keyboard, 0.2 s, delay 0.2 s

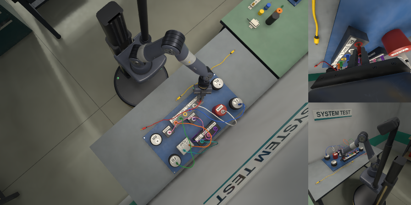R 312 1284 199, 2 82 -58, 100 -1 2, 12. Base. Camera 1370, 0 99 14, 100 0 0

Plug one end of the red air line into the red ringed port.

> f9 i1 x12
